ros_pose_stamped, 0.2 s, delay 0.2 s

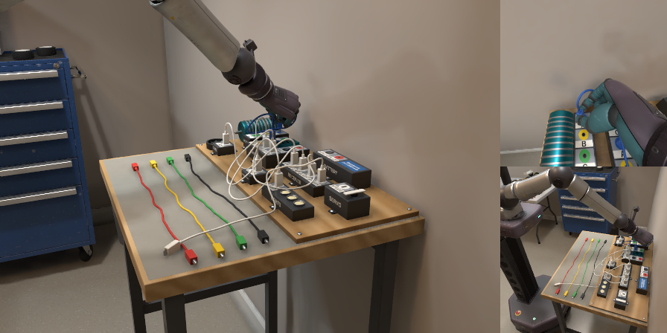R 783 199 893, 18 61 -77, 93 -35 -6, 0, tips 13 37 125, 16 58 126, 7 45 63, -10 43 56, -22 42 51. Base. Camera 265 -842 1190, 36 87 -34, 92 -39 -2
pose: {position: {x: 0.7834, y: 0.1989, z: 0.8930}, orientation: {x: -0.780, y: -0.527, z: -0.259, w: 0.214}}
gripper: {position: 0.0001}
thumb: {thumb_x: 0.0134, thumb_y: 0.0366, thumb_z: 0.1246}
index: {index_x: 0.0156, index_y: 0.0582, index_z: 0.1263}
middle: {middle_x: 0.0067, middle_y: 0.0451, middle_z: 0.0625}
ring: {ring_x: -0.0098, ring_y: 0.0427, ring_z: 0.0556}
little: {little_x: -0.0220, little_y: 0.0418, little_z: 0.0508}
base: {forward: 0.0000, left: 0.0000, turn_left: 0.000}

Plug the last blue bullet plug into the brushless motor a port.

pose: {position: {x: 0.7830, y: 0.1981, z: 0.8880}, orientation: {x: -0.779, y: -0.529, z: -0.264, w: 0.210}}
gripper: {position: 0.0000}
thumb: {thumb_x: 0.0176, thumb_y: 0.0586, thumb_z: 0.1162}
index: {index_x: 0.0202, index_y: 0.0359, index_z: 0.1168}
middle: {middle_x: 0.0067, middle_y: 0.0452, middle_z: 0.0626}
ring: {ring_x: -0.0099, ring_y: 0.0428, ring_z: 0.0556}
little: {little_x: -0.0215, little_y: 0.0414, little_z: 0.0513}
